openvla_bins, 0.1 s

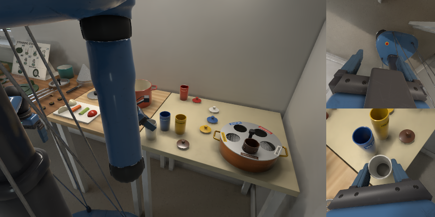R -62 77 897, 58 51 63, 41 49 -77, 57. L -590 137 837, -1 85 53, 100 3 -4, 94. Base. Camera 627, 1 -85 -53

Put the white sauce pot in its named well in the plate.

128 123 125 128 128 128 128 128 128 128 128 128 128 255 128 128 128
